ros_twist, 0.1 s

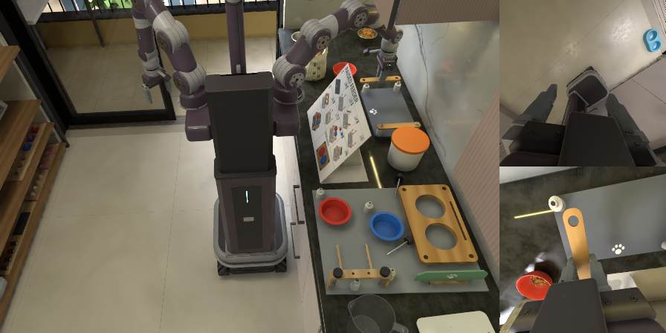R 262 -635 123, 0 0 -100, -100 -1 0, 27. L 239 368 120, 0 0 -100, 64 -77 0, 94. Base. Camera -1165 -21 1260, 64 0 -77, -4 -100 -4

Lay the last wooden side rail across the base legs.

right_twist: {linear: {x: -0.064, y: -0.023, z: -0.019}, angular: {x: 0.01, y: 0.03, z: -0.07}}
right_gripper: {position: 0.000}
left_twist: {linear: {x: 0.000, y: 0.000, z: 0.000}, angular: {x: 0.00, y: 0.00, z: 0.00}}
left_gripper: {position: 0.094}
cmd_vel: {linear: {x: 0.000, y: 0.000}, angular: {z: 0.00}}
